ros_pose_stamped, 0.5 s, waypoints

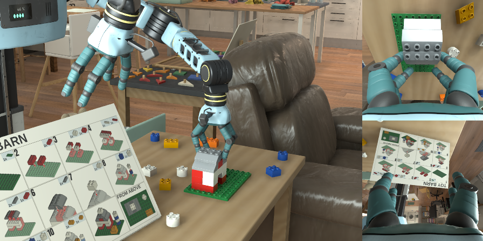R 531 -236 380, -39 -4 -92, 10 -99 0, 112, tips 19 -66 131, 19 66 131, -19 66 131, -19 -66 131. L 527 251 98, 0 0 -100, -99 -10 0, 59, tips 19 36 131, 19 -39 131, -19 -28 130, -19 28 131. Base. Camera 1178 -987 626, -50 81 -30, 85 52 1
right_pose: {position: {x: 0.5309, y: -0.2356, z: 0.3803}, orientation: {x: 0.978, y: 0.052, z: -0.200, w: 0.008}}
right_gripper: {position: 0.1117}
right_thumb: {thumb_x: 0.0186, thumb_y: -0.0659, thumb_z: 0.1312}
right_index: {index_x: 0.0186, index_y: 0.0657, index_z: 0.1312}
right_middle: {middle_x: -0.0186, middle_y: 0.0658, middle_z: 0.1312}
right_ring: {ring_x: -0.0186, ring_y: -0.0657, ring_z: 0.1312}
left_pose: {position: {x: 0.5274, y: 0.2508, z: 0.0980}, orientation: {x: 0.742, y: -0.670, z: 0.001, w: 0.000}}
left_gripper: {position: 0.0589}
left_thumb: {thumb_x: 0.0186, thumb_y: 0.0363, thumb_z: 0.1306}
left_index: {index_x: 0.0186, index_y: -0.0388, index_z: 0.1309}
left_middle: {middle_x: -0.0186, middle_y: -0.0275, middle_z: 0.1304}
left_ring: {ring_x: -0.0186, ring_y: 0.0283, ring_z: 0.1306}
base: {forward: 0.0000, left: 0.0000, turn_left: 0.000}

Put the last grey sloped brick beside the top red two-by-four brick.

right_pose: {position: {x: 0.5311, y: -0.2355, z: 0.3805}, orientation: {x: 0.979, y: 0.052, z: -0.199, w: 0.008}}
right_middle: {middle_x: -0.0186, middle_y: 0.0657, middle_z: 0.1312}
left_pose: {position: {x: 0.5269, y: 0.2514, z: 0.0960}, orientation: {x: 0.743, y: -0.670, z: -0.001, w: -0.001}}
left_gripper: {position: 0.0632}
left_thumb: {thumb_x: 0.0186, thumb_y: 0.0390, thumb_z: 0.1310}
left_index: {index_x: 0.0186, index_y: -0.0421, index_z: 0.1310}
left_middle: {middle_x: -0.0186, middle_y: -0.0305, middle_z: 0.1307}
left_ring: {ring_x: -0.0186, ring_y: 0.0318, ring_z: 0.1308}
base: {forward: -0.0001, left: 0.0000, turn_left: 0.000}
